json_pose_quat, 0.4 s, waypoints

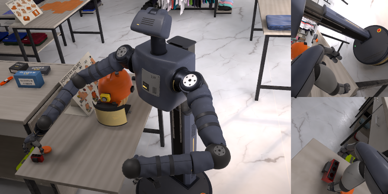R 648 -419 68, 7 5 -100, 59 -81 0, 76, tips 15 1 125, 23 92 126, 6 92 126, -10 40 66, -21 39 59. L 420 220 197, 8 -34 -94, 96 27 -1, 64, tips 15 -7 124, 24 -86 125, 6 -86 125, -10 -40 66, -21 -39 59. Base. Camera 878 864 1163, -52 -63 -58, -72 68 -9
{"right": {"position": [0.648, -0.419, 0.068], "rotation": [0.012, -0.950, -0.309, -0.040], "gripper": 0.076, "thumb": [0.015, 0.001, 0.125], "index": [0.023, 0.092, 0.126], "middle": [0.006, 0.092, 0.126], "ring": [-0.010, 0.040, 0.066], "little": [-0.021, 0.039, 0.059]}, "left": {"position": [0.420, 0.220, 0.197], "rotation": [0.137, 0.593, 0.786, -0.111], "gripper": 0.064, "thumb": [0.015, -0.007, 0.124], "index": [0.024, -0.086, 0.125], "middle": [0.006, -0.086, 0.125], "ring": [-0.010, -0.040, 0.066], "little": [-0.021, -0.039, 0.059]}, "base": [0.000, 0.000, 0.000]}

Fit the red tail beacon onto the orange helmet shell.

{"right": {"position": [0.649, -0.419, 0.032], "rotation": [0.012, -0.951, -0.305, -0.040]}, "left": {"position": [0.419, 0.220, 0.198], "thumb": [0.015, -0.006, 0.124]}}
